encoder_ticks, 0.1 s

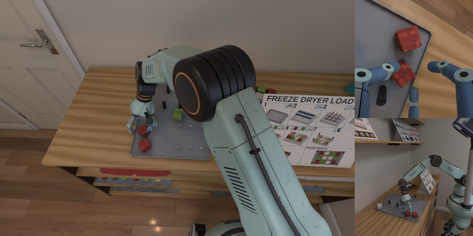R joints -40 50 77 21 60 -62, 382 438 75, -32 19 -93, 3 98 19, 54, tips 0 -35 147, 30 17 146, -31 17 147. Torso joints 318. Base. Camera 38 221 698, 55 9 -83, 16 -99 0
1595,2615,2920,2283,2726,1344,54,0,-35,147,30,17,146,-31,17,147,318,0,0,2048

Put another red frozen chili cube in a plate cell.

1596,2630,2923,2283,2707,1331,57,0,-36,147,32,18,146,-31,18,147,318,0,0,2048
